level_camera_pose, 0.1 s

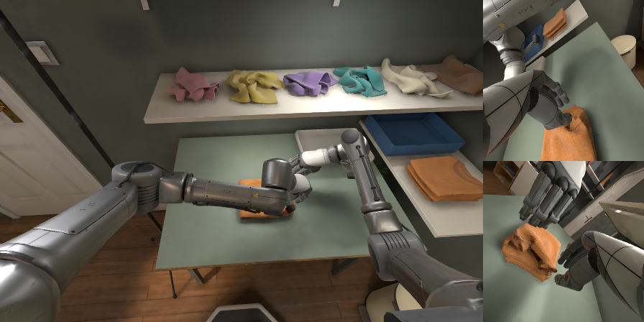R 224 676 504, -29 94 18, -96 -29 -5, 22, tips 15 31 134, 24 69 135, 6 69 135, -11 70 131. L 180 654 371, -9 99 7, -91 -5 -41, 22, tips 15 -32 134, 25 -69 136, 7 -70 135, -11 -70 132. Base. Camera 1574, 0 76 65, 100 0 0
R556669376471594518404471495022t500500500i500500500m500500500r500500500 L545663343491599507409495459022t500500500i500500500m500500500r500500500 B500500500

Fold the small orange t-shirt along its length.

L544663342492599507409495458022i500499500m500501500
